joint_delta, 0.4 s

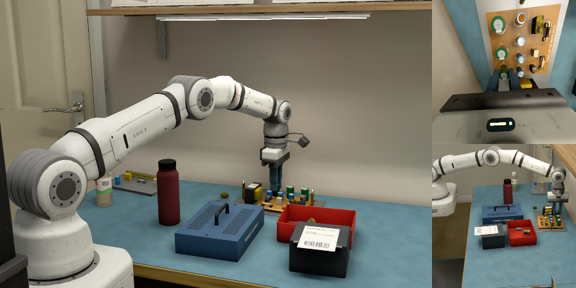R joints 18 69 40 0 70 -103, 772 -237 44, 1 0 -100, -100 10 -1, 21. Torso joints 479. Base. Camera -681 -627 546, 90 36 -24, 37 -93 -2

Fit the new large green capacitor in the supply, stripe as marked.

R500506497501497499479
